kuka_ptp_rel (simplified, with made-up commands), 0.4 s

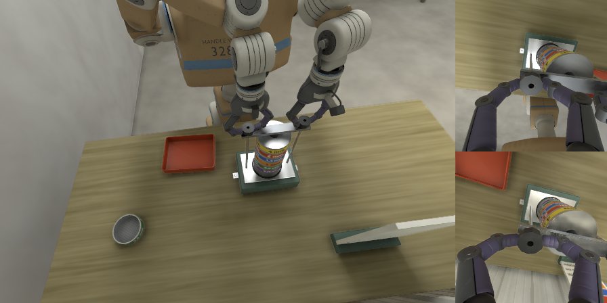R joints 138 -5 -126 83 -55 50 87, 406 -73 302, 0 0 -100, -2 100 0, 27, tips 0 -23 129, 0 20 130. L joints 135 -7 -127 71 -64 54 -102, 431 80 317, 0 0 -100, 3 -100 0, 27, tips 0 22 145, 0 -21 146. Torso joints 466. Base. Camera 720 -190 774, -49 8 -87, 27 96 -6

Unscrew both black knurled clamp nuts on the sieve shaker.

R: PTP_REL {A1 2.43, A2 -1.17, A3 -4.62, A4 1.30, A5 7.78, A6 2.04, A7 -44.88}
R: GRIP(12.2)
R: SET_thumb({thumb_x 0.0, thumb_y -1.0, thumb_z 0.5})
R: SET_index({index_x 0.0, index_y 2.2, index_z 1.2})
L: PTP_REL {A1 -2.23, A2 0.00, A3 3.69, A4 -3.05, A5 -6.84, A6 -2.26, A7 44.14}
L: GRIP(11.8)
